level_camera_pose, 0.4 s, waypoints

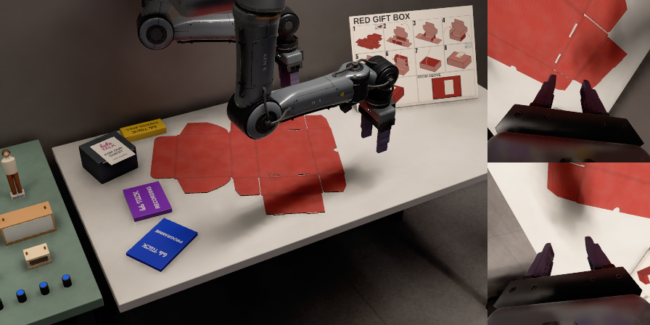R 336 921 1365, 6 99 8, -41 -5 91, 61. L 129 913 1645, 10 100 -2, -40 5 91, 48. Base. Camera 1045, -1 59 81, 100 1 0
R584730591506599508459495591061 L532728661510600498460505591048 B500500500

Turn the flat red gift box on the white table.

R561741597509598516456490589000 L509740650518598498459510591000
